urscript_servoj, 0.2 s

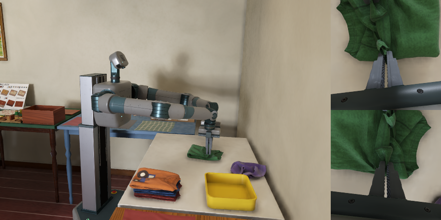R joints 92 17 -102 68 -79 74 -42, 728 -57 827, -1 14 -99, 100 3 0, 6. L joints 81 20 -82 74 85 -86 -35, 714 70 827, 1 -14 -99, -100 -3 0, 6. Torso joints 620. Base. Camera 941 -1720 1472, -28 93 -22, 96 29 2
servoj([1.6040, 0.2892, -1.7813, 1.1933, -1.3747, 1.2886, -0.7275]) # right
rq_move(244) # right
servoj([1.4168, 0.3491, -1.4263, 1.2918, 1.4813, -1.5000, -0.6186]) # left
rq_move(242) # left
set_torso([0.620])
set_base([0.000, 0.000, 0.0000])

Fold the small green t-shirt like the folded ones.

servoj([1.5962, 0.2719, -1.7767, 1.1395, -1.3694, 1.2965, -0.7634]) # right
rq_move(241) # right
servoj([1.4177, 0.3305, -1.4246, 1.2399, 1.4806, -1.4982, -0.6531]) # left
rq_move(243) # left
set_base([0.000, 0.000, -0.0001])
